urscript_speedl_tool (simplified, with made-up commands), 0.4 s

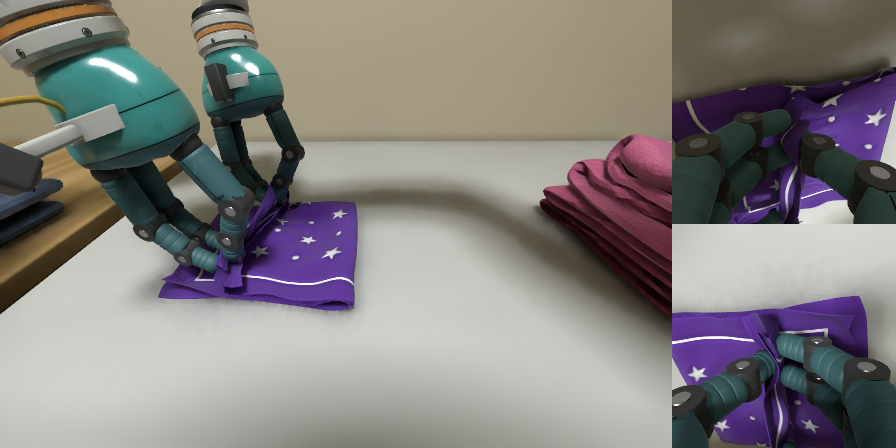R -102 143 196, 29 95 8, -94 27 22, 0, tips 0 -12 146, 12 3 147, -12 4 146. L -77 142 306, 21 95 -22, 94 -26 -21, 0, tips 0 8 146, 12 -4 147, -12 0 146. Base. Head 0 31. Camera 178, 0 52 85, 100 0 0

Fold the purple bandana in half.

right: speedl(in_tool([0.000, 0.012, -0.002, -0.02, -0.04, -0.15]), a=5)
right: rq_move(255)
right: set_thumb([0.000, 0.000, 0.000])
right: set_index([0.000, 0.000, 0.000])
right: set_middle([0.000, 0.000, 0.000])
left: speedl(in_tool([-0.002, -0.025, -0.005, -0.01, 0.04, -0.13]), a=5)
left: rq_move(255)
left: set_thumb([0.000, 0.000, 0.000])
left: set_index([0.000, 0.000, 0.000])
left: set_middle([0.000, 0.000, 0.000])
set_base([0.000, 0.000, 0.000])
set_head([0.00, 0.00])
